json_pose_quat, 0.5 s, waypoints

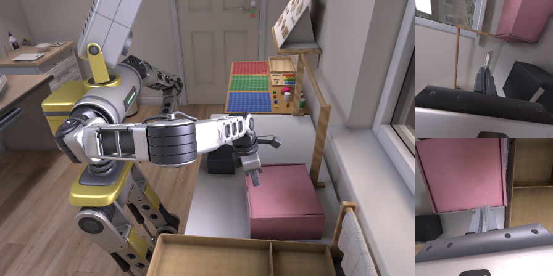R 482 -108 196, 22 4 -97, 13 -99 -1, 8. L 343 170 175, 100 -4 -5, -5 0 -100, 0. Base. Camera 418 -803 810, -9 83 -55, 100 6 -6
{"right": {"position": [0.482, -0.108, 0.196], "rotation": [0.011, -0.991, -0.065, -0.113], "gripper": 0.008}, "left": {"position": [0.343, 0.170, 0.175], "rotation": [0.474, -0.503, 0.523, -0.498], "gripper": 0.000}, "base": [0.000, 0.000, 0.000]}

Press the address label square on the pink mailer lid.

{"right": {"position": [0.553, -0.129, 0.201], "rotation": [0.028, -0.974, -0.171, -0.145], "gripper": 0.005}, "left": {"position": [0.386, 0.123, 0.185], "rotation": [0.484, -0.488, 0.513, -0.515], "gripper": 0.005}}
